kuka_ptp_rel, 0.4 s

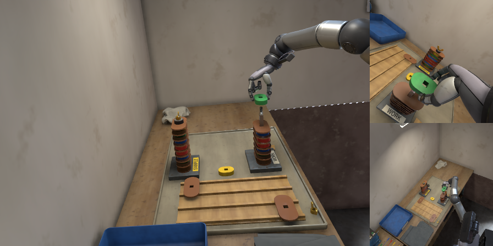R joints 139 23 -75 73 77 -78 -70, 406 -544 260, 8 28 -96, 96 -27 0, 25, tips 13 13 105, 13 63 106, 5 38 52, -8 36 47. Torso joints 736. Base. Camera 838 439 622, -15 -91 -38, -97 20 -11

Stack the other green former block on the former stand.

PTP_REL {A1 0.04, A2 -0.35, A3 0.17, A4 0.58, A5 0.03, A6 0.32, A7 -0.45}
GRIP(9.7)
